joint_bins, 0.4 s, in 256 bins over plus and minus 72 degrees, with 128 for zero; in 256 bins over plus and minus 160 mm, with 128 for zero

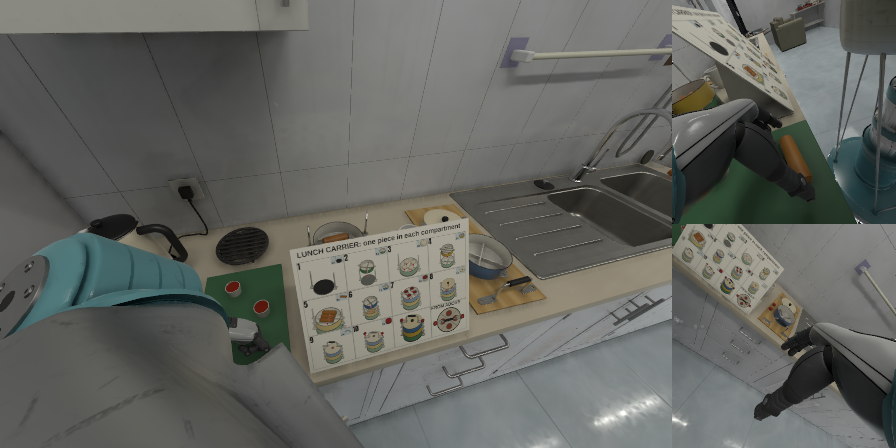R joints 87 73 -69 91 110 -73 -39, 478 -376 321, 0 0 -100, 57 82 0, 92, tips 15 -7 124, 24 100 126, 7 100 126. L joints -56 9 43 127 84 -73 -50, 101 323 56, -14 -36 -92, -93 37 0, 71, tips 15 12 123, 15 -103 125, 6 -43 74. Torso joints 375. Base. Head 46 41. Camera 105 60 626, 52 54 -66, 72 -70 0

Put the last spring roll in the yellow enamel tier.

128 128 128 128 128 128 128 245 128 128 128 128 128 128 128 128 128 132 128 123 120 125 131 122 187 128 128 128 128 128 128 128 128 128 128 128 128 128 128 128
